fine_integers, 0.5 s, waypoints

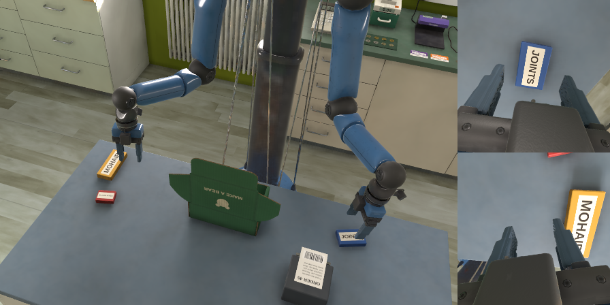R 428 -378 88, 17 5 -98, 26 -96 0, 51. L 451 390 89, 6 -16 -99, -93 -36 0, 77. Base. Camera 1298 213 1133, -68 -19 -71, -31 95 4
42753,-37841,8819,-30779,-4133,-2736,5107,45092,39017,8897,25073,-17124,2112,7734,0,0,0

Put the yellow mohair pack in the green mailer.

42194,-46458,8854,-31258,-712,-2763,7707,45098,38972,8915,25087,-17129,2135,7734,-6,10,1
